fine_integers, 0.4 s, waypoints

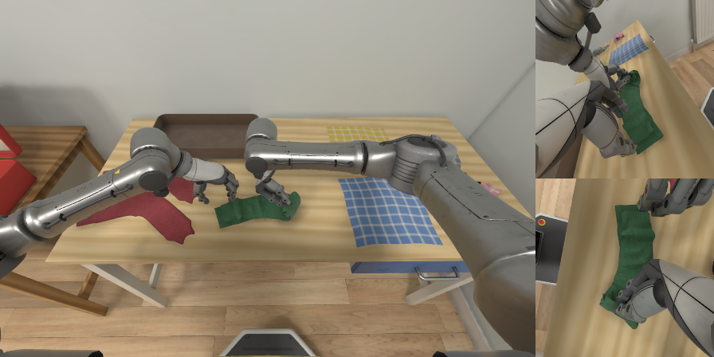R 522 -51 884, -30 -68 -67, 27 61 -75, 0, tips 17 39 135, 25 54 136, 6 55 136, -11 52 131. L 507 145 927, 0 1 -100, -29 96 1, 52, tips 13 -17 134, 25 -85 136, 7 -85 135, -12 -85 131. Base. Head 0 50. Camera 133 1 1467, 64 0 -77, 0 -100 0
52180,-5059,88390,-5576,-26659,11958,0,1659,3922,13508,2490,5420,13573,593,5481,13559,-1147,5161,13099,50707,14501,92654,4561,-31066,-95,5181,1305,-1678,13383,2522,-8482,13572,670,-8475,13548,-1167,-8512,13101,0,0,0,15,8740

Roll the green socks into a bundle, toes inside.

52210,-4907,87998,-5460,-26707,11979,0,1849,5709,12910,2265,4458,13218,574,4965,13304,-1148,5185,13088,50724,14524,92644,4565,-31066,-108,5170,1291,-1609,13393,2529,-8403,13521,613,-8422,13505,-1173,-8467,13168,-8,-3,-5,20,8738
